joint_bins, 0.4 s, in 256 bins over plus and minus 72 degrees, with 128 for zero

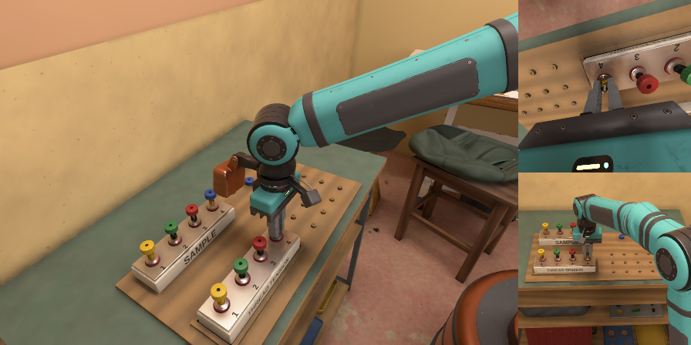R joints -7 14 100 0 66 24, 767 91 800, 0 0 -100, 28 96 0, 12. Camera 646 530 1279, 27 -76 -59, -95 -30 -4

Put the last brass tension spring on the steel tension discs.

128 128 128 128 128 128 58
